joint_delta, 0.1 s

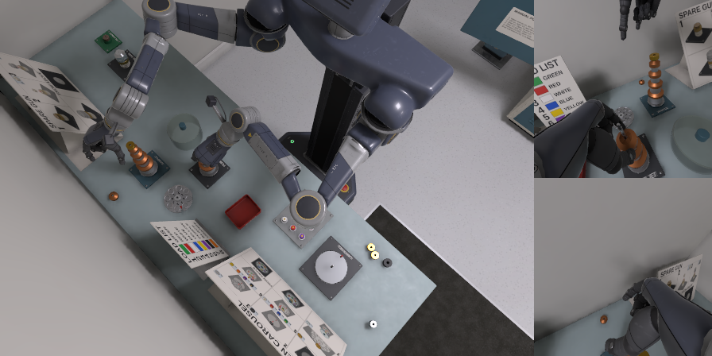R joints 43 99 -82 76 61 -79 94, 659 -276 275, 27 22 -94, 63 -78 -1, 48, tips 15 4 125, 15 89 126, 6 43 74, -10 41 66, -21 39 59. L joints 1 82 -90 99 42 -80 108, 432 -148 158, 0 -35 -94, -100 0 0, 20, tips 15 -22 124, 15 -69 125, 6 -45 63, -10 -42 56, -22 -41 51. Torso joints 598. Base. Camera 633 339 1300, -23 -24 -94, -71 71 0

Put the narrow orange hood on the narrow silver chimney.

R500500500500500500500501t500500500i500500500m500500500r500500500l501501499 L500501502500501498499486t500499500i501501500m500500500r500500500l500500500
